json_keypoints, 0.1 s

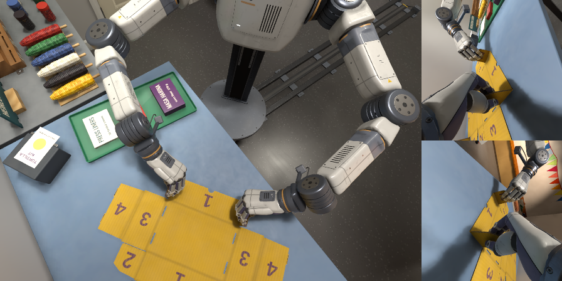R 678 -122 845, 50 3 -87, 4 100 5, 0, tips 15 38 124, 21 51 124, 4 51 125, -13 51 122, -29 50 109. L 697 119 845, 49 -10 -86, 11 99 -6, 0, tips 15 -40 125, 21 -53 125, 4 -53 125, -13 -52 121, -28 -50 109. Base. Camera 766 -9 1537, -36 -5 -93, -26 96 5
{"right": {"points": [618.0, -124.9, 948.8, 677.6, -131.7, 844.4, 678.4, -111.7, 845.4], "thumb": [15.5, 37.8, 124.4], "index": [21.1, 51.3, 124.3], "middle": [3.8, 51.1, 125.2], "ring": [-13.1, 50.6, 121.7], "little": [-28.6, 50.4, 109.3]}, "left": {"points": [638.0, 131.1, 948.6, 698.4, 128.6, 844.4, 696.2, 108.7, 845.6], "thumb": [15.2, -39.9, 125.0], "index": [20.6, -53.2, 124.9], "middle": [4.0, -52.8, 125.3], "ring": [-12.6, -51.9, 121.1], "little": [-28.0, -50.5, 109.3]}, "base": [0.0, 0.0, 0.000]}

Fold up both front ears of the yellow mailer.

{"right": {"points": [618.7, -125.4, 948.5, 678.6, -131.5, 844.2, 679.4, -111.5, 845.4], "thumb": [17.2, 56.2, 117.5], "index": [20.7, 47.0, 122.6], "middle": [4.1, 48.3, 123.9], "ring": [-12.4, 47.0, 120.0], "little": [-27.8, 49.1, 108.5]}, "left": {"points": [637.4, 130.9, 948.5, 697.4, 128.0, 844.2, 695.3, 108.2, 845.4], "thumb": [18.0, -61.1, 116.8], "index": [20.3, -47.2, 122.6], "middle": [4.8, -48.0, 122.8], "ring": [-11.6, -48.2, 119.9], "little": [-27.0, -49.7, 108.8]}}
